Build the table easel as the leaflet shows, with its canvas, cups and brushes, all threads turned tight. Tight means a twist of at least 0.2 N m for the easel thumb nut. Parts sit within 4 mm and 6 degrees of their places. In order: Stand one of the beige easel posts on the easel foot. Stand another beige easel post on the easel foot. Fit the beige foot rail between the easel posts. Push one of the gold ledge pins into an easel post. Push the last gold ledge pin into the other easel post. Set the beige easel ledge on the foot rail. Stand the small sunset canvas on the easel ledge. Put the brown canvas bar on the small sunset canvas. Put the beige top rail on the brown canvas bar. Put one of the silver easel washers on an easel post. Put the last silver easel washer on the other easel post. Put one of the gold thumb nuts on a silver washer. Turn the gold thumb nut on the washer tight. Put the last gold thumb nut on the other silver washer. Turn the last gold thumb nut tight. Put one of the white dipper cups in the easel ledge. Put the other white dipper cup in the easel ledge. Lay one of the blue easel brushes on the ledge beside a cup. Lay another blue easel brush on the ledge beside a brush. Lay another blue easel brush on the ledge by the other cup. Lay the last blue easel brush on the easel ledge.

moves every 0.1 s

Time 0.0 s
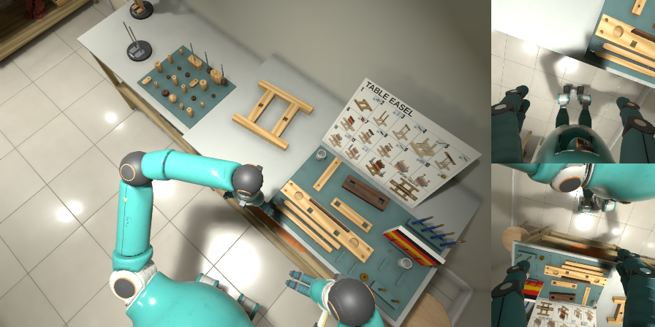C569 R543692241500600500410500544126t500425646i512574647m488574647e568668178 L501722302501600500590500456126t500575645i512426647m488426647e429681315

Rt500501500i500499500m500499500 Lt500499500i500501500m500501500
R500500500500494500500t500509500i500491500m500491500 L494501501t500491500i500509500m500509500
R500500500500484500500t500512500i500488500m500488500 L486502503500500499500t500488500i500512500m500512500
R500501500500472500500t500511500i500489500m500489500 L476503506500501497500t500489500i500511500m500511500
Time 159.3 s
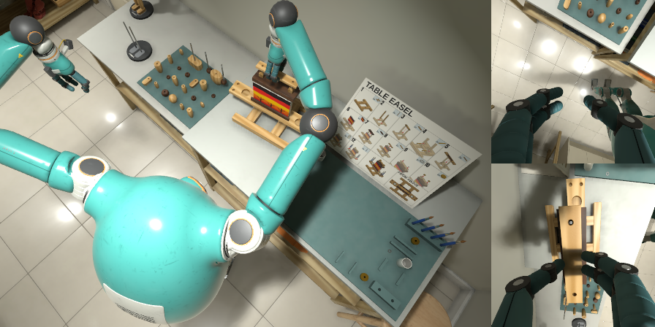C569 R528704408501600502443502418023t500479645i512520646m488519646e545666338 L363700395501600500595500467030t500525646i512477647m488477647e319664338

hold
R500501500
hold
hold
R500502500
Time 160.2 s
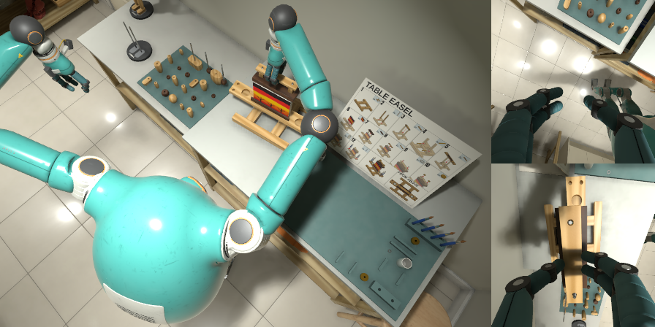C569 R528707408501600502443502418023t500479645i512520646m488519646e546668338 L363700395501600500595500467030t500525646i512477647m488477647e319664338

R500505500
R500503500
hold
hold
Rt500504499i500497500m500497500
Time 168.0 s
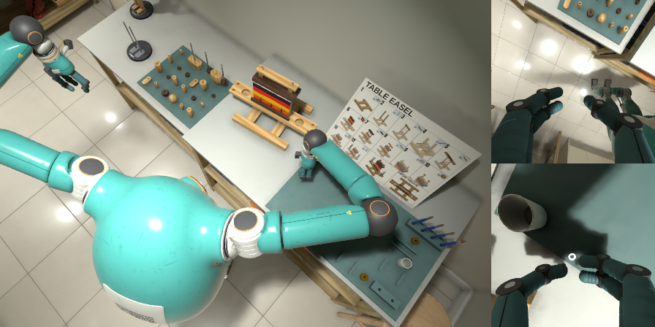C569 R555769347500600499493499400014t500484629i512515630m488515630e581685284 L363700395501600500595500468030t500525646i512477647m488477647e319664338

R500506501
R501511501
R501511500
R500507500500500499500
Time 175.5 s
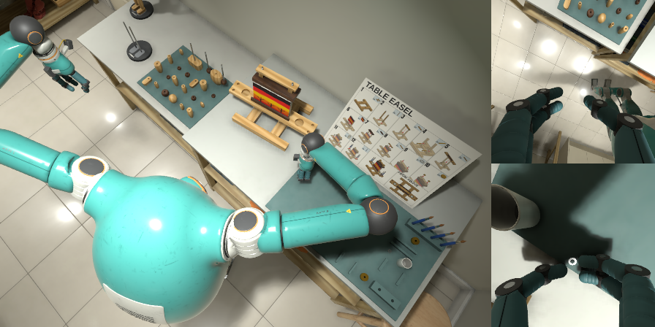C569 R554773346501600499493499400014t500484629i512515630m488515630e581685285 L363700395501600500595500467030t500525646i512477647m488477647e319664338

R499504500
R500504500
R501504500
R500503500
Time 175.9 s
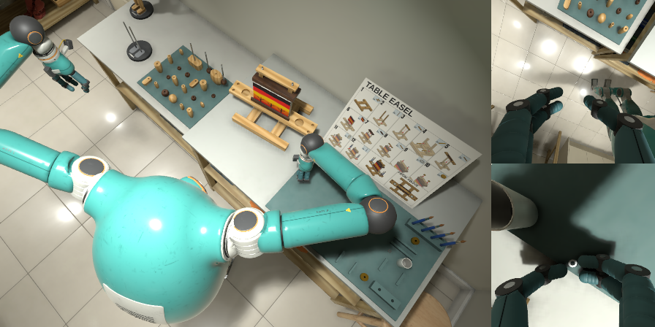C569 R554775346501600499493499400014t500484629i512515630m488515630e581686285 L363700395501600500595500467030t500525646i512477647m488477647e319664338

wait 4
R500501500
R500502500
Rt500500501
hold
Rm500500501
hold
hold
Rt500505500i500495500m500495500
hold
hold
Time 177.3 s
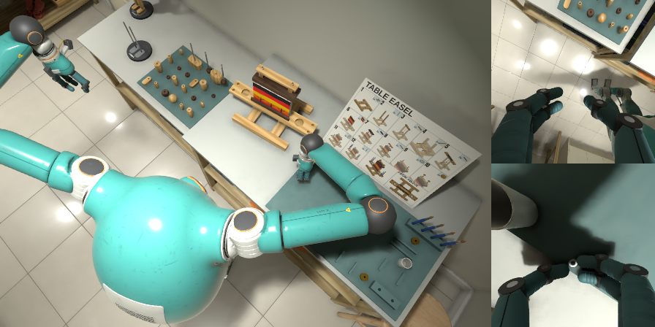C569 R554775346501600499493499400007t500487629i512512630m488512630e581686285 L363700395501600500595500467030t500525646i512477647m488477647e319664338

Rt500503500i500495500m500495500
Rt500498500i500500501
Rm500496500
Rt500499500m500498500
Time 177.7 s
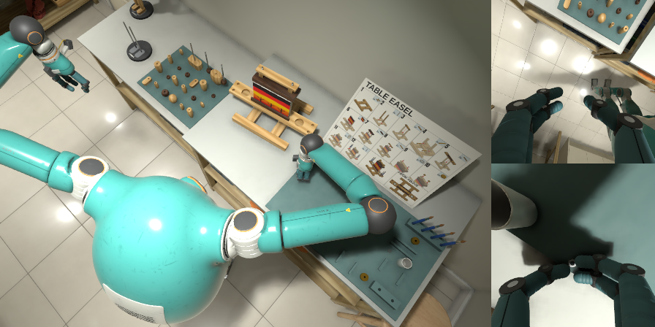C569 R554775346501600499493499400004t500487629i512510630m488507630e581686285 L363700394501600500595500467030t500525646i512477647m488477647e319664338

Rt500502500i500498500
Rt500504499i500497499m500500499
Rm500499499
hold
hold
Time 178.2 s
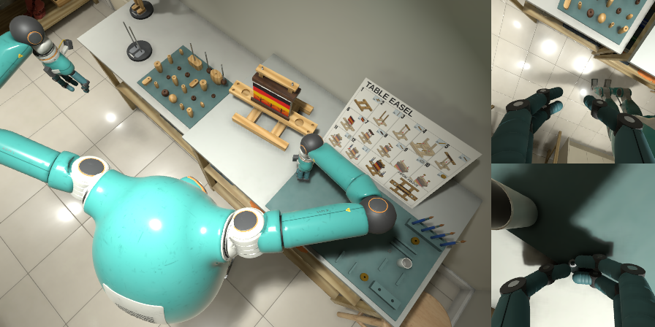C569 R554775346501600499493499400003t500488629i512511630m488506629e581686286 L362700394501600500595500467030t500525646i512477647m488477647e319664338

R501498500
R501495499
R500492500
R499490500
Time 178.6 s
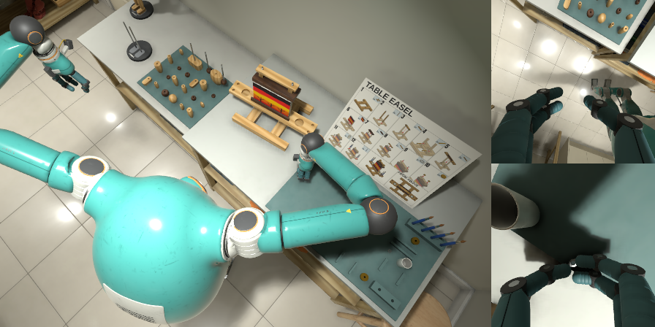C569 R554772346501600499494499400002t500489629i512511631m488506629e581686285 L363700395501600500595500467030t500525646i512477647m488477647e319664338

R498485501
R495478503i500495498
R490467506501499500500
R486459509
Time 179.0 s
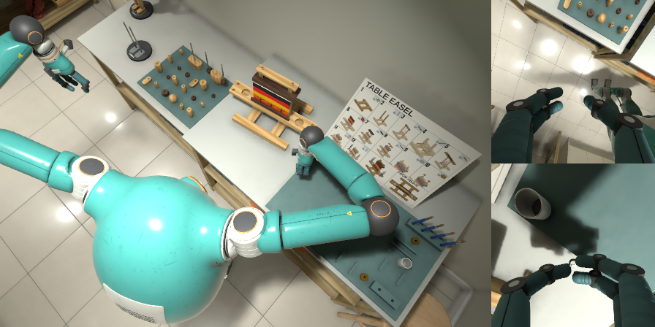C569 R552763348501600500494500400002t500489629i512511631m488506629e580683284 L363700395501600500595500468030t500525646i512477647m488477647e319664338

R485454512502499499500
R485452515
R485453518501500500500e495487516
R486454521501499501500
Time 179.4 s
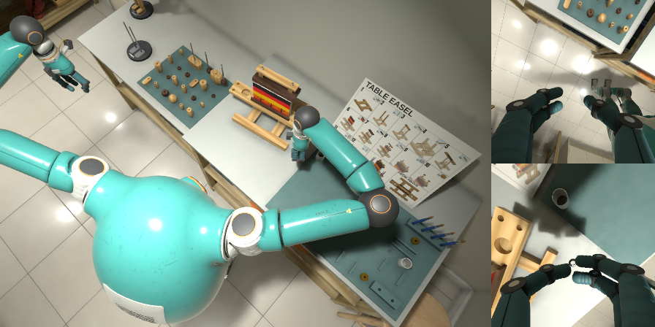C569 R544740355501600502495503400002t500489629i512511631m488506629e579678288 L363700395500600500595500467030t500525646i512477647m488477647e319664338

R487455524
R488457527501500500500
R490459531
R492460535
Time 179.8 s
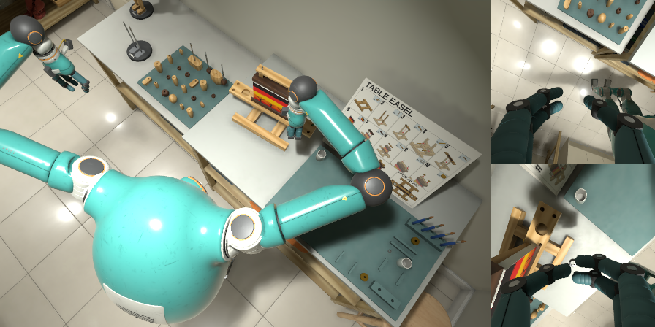C569 R540724366500600504495504400002t500489629i512511631m488506629e575674300 L363700394500600500595500467030t500525646i512477647m488477647e319664338

R493463538
R495466541500501500500
R498470544499502500500e475487538
R500474545
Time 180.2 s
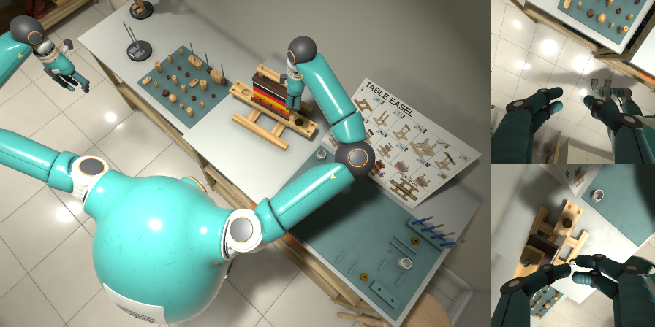C569 R538707386499600502494502400002t500489629i512511631m488506629e566669317 L363700395500600500595500468030t500525646i512477647m488477647e319664338

R501479541499501500500
R502486534499502500500
R503493524
R502500514500501500500
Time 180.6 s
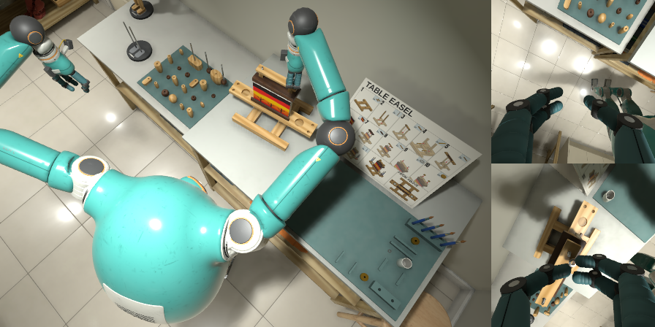C569 R538702398499600500492500400002t500489629i512511631m488506629e555666329 L363700395500600500595500467030t500525646i512477647m488477647e319664338

R501507506
R501511502
R501509500
hold
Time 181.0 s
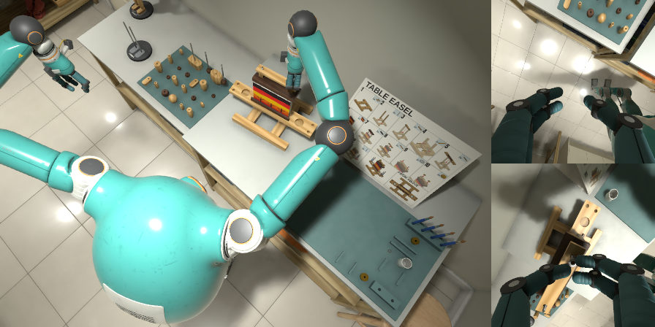C569 R539706400499600500492500400002t500489629i512511631m488506629e555668331 L363700395501600500595500467030t500525646i512477647m488477647e319664338

hold
hold
Ri500494496
hold
hold
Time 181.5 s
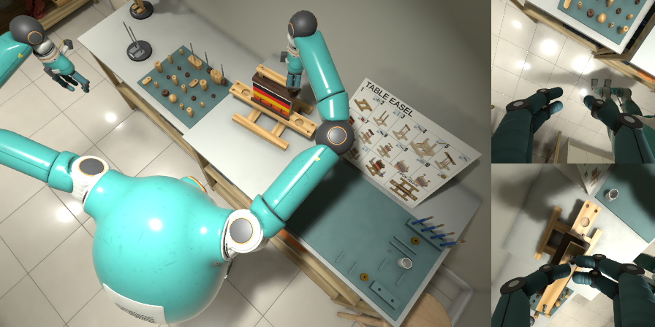C569 R539706400499600500492500400002t500488629i512510631m488506629e555668330 L363700395501600500595500468030t500525646i512477647m488477647e319664338

R500502500499500498500
R500503501498500497500
R499503501497500498500
R499503501498500499500
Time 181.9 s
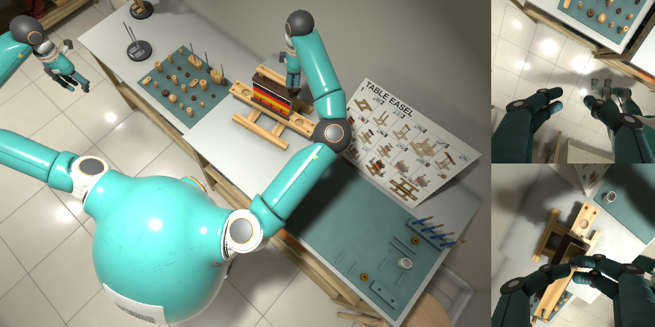C569 R539707400502600497492497400003t500488630i512510631m488506629e554668332 L363700395501600500595500468030t500525646i512477647m488477647e319664338

R500503500499500499500
R500503500
R500503500
R500503500
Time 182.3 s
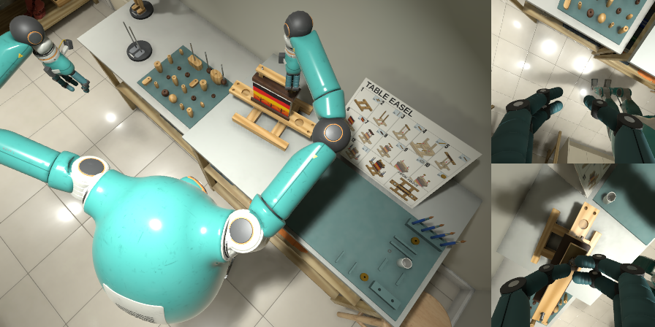C569 R539708400502600497492497400003t500488630i512510631m488506629e553669332 L363700395501600500595500467030t500525646i512477647m488477647e319664338

R500503500
R500504500
R501504500
R501504500
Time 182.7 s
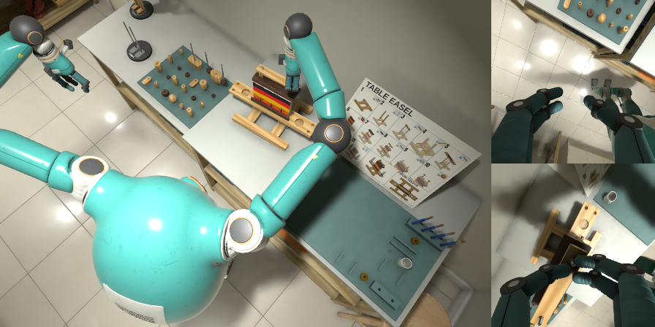C569 R539710400502600497492497400003t500488630i512510631m488506629e554669332 L363700395501600500595500467030t500525646i512477647m488477647e319664338

R500503500
Ri500495498
hold
hold
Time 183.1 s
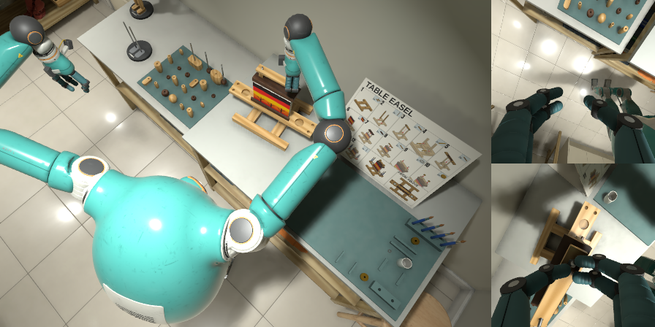C569 R539710400502600497492497400003t500488630i512510631m488506629e554670332 L363700395501600500595500467030t500525646i512477647m488477647e319664338

Rt500502499i500498498
Rt500499500i500500499
Rt500498500i500502500m500502500
Rt500497500i500503500m500503500
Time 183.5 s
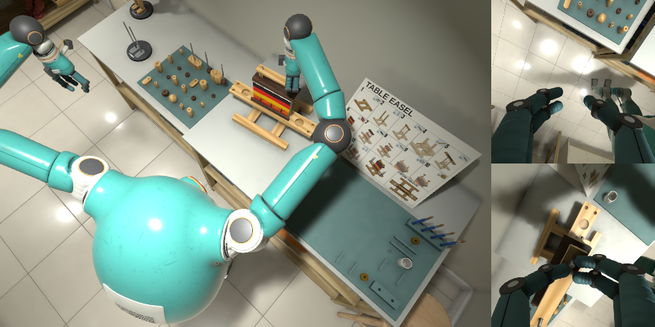C569 R539710400502600497492497400004t500487630i512511631m488506629e554670332 L363700395501600500595500467030t500525646i512477647m488477647e319664338

Rt500496500i500505500m500508500
Rm500507501
Ri500502500m500506501
Rm500503501
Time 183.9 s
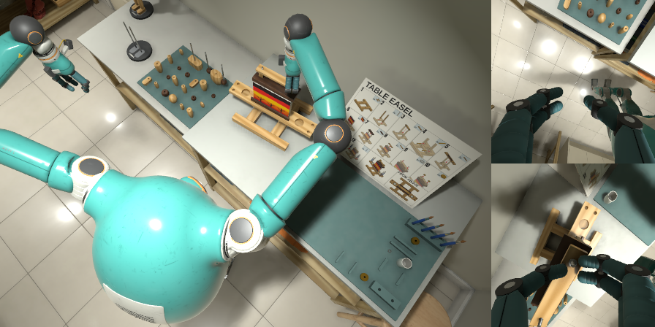C569 R539710400502600497492497400013t500484629i512515630m488514630e554670332 L363700395501600500595500467030t500525646i512477647m488477647e319664338

hold
hold
R500492500
R501484499e496489499
R504486496500500501500e500488494 Le500497499
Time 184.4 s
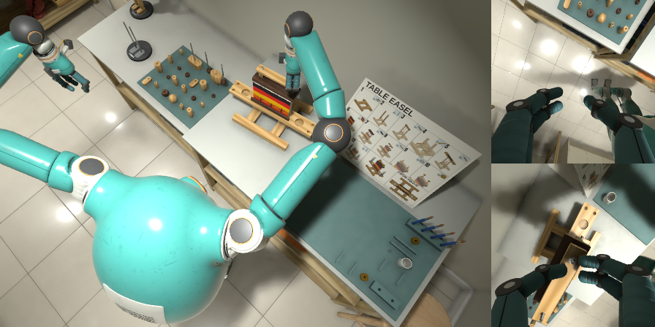C569 R539707400502600497492497400014t500484629i512515631m488514630e553668332 L363700395501600500595500467030t500525646i512477647m488477647e319663338

R509494492502500503500e509492487
R520504484503502506500
R529505476506504510500
R536508468507506513500
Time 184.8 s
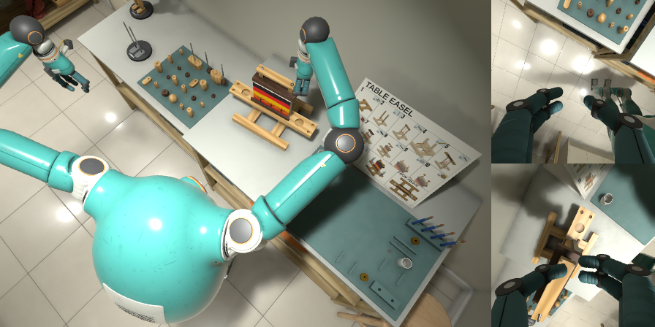C569 R546706393494600502489502401014t500484629i512515631m488514630e562667322 L363700395501600500595499467030t500525646i512477647m488477647e319664337

R540512463507507514500
R541514461507509514500
R540515461507510515500
R538516460506511514500
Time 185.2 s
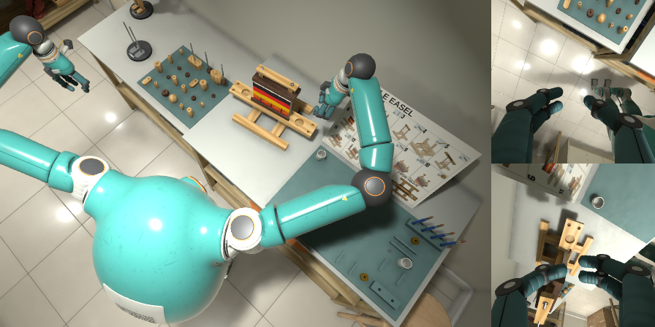C569 R563712377475596516475509404014t500484629i512515631m488514630e576673296 L363700395501600500595499467030t500525646i512477647m488477647e319664337

R536517459505511513500
R535519459504512513500
R534520458503512512500
R532521458501513511500
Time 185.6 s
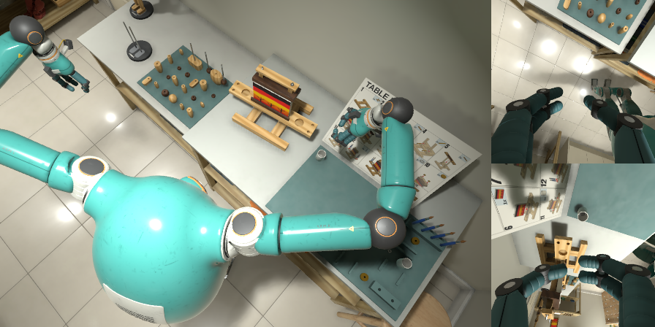C569 R578719359462588528456509411014t500484629i512515631m488514630e579675273 L363700395501600500595499468030t500525646i512477647m488477647e319664337

R530522457500513511500
R529523457498513510500
R528524457497514509500
R526524456495514507500
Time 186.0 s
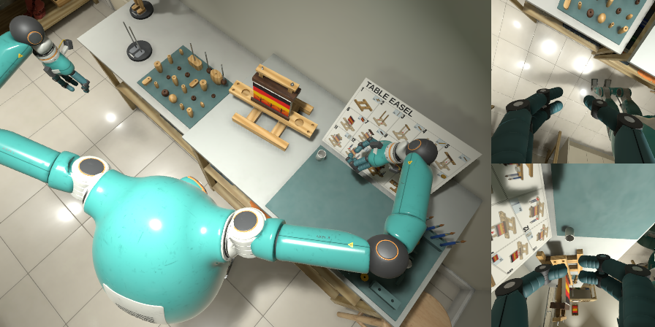C569 R589727343456583534441502420014t500484629i512515631m488514630e576673259 L363700394501600500595499468030t500525646i512477647m488477647e319664337

R524524455493514506500
R522525455491514505500
R522525456490514503500
R521525455489514501500e496499488
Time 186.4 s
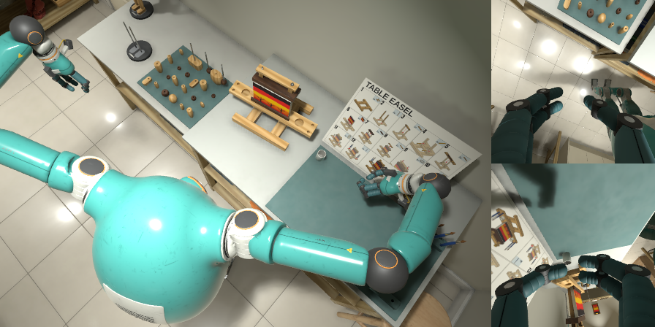C569 R601739321458584535423487437014t500484629i512515631m488514630e574671252 L363700395501600500595499468030t500525646i512477647m488477647e319664337

R521524455487514499500
R520523455486514498500
R519524454485515496500
R519523454485516494500
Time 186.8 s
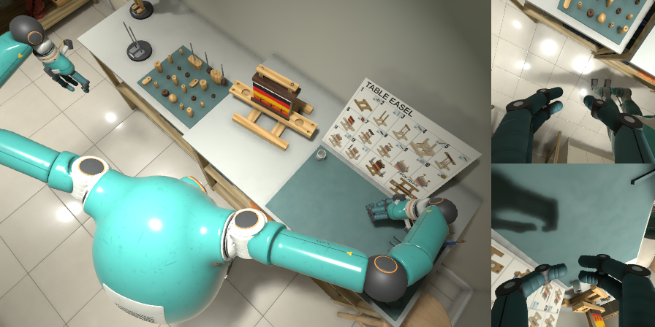C569 R608748303465590527413479456014t500484629i512515631m488514630e572669248 L363700395501600500595500468030t500525646i512477647m488477647e319663337

R519522454485517492500
R520522454485517490500
R520521455485519489500
R520520457486521488500
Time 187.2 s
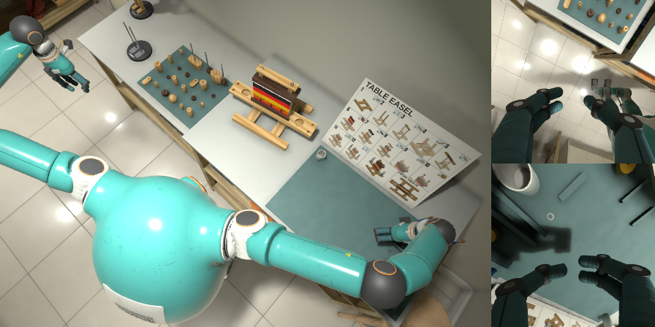C569 R617758283482597513403484484014t500484629i512515631m488514630e569666246 L363700394501600500595500467030t500525646i512477647m488477647e319663337

R519517461488522488500
R514513472492520491500
R509510483495517494500
R504512493498511497500
